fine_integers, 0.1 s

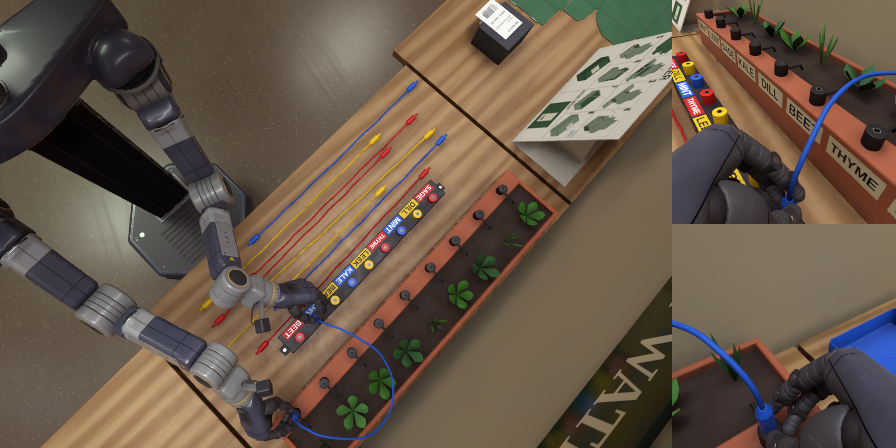R 790 -71 973, 47 39 -79, 65 -76 0, 5, tips 15 38 123, 26 65 128, 5 52 122, -10 41 63, -21 40 56. L 684 112 936, 60 -17 -78, -28 -96 -1, 2, tips 15 -40 123, 25 -54 126, 5 -62 126, -10 -41 63, -21 -39 57. Base. Camera 690 155 1932, -13 16 -98, 71 70 2
79050,-7075,97325,-26133,-9581,-8875,514,1475,3841,12310,2564,6471,12771,550,5239,12205,-951,4062,6298,-2148,3989,5619,68420,11246,93584,28605,-4119,10009,223,1525,-4035,12320,2490,-5358,12576,536,-6159,12650,-961,-4056,6282,-2098,-3919,5680,0,0,0

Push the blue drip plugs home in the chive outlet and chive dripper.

79275,-7079,97425,-25740,-9099,-10068,1933,1475,3041,12410,2364,6871,12571,550,6239,12405,-951,4062,6498,-2148,3989,5819,68432,11410,91716,28703,-4016,9607,0,1538,-4397,12239,2256,-4962,12444,573,-5272,12344,-970,-4050,6291,-2067,-3924,5687,-4,-5,0
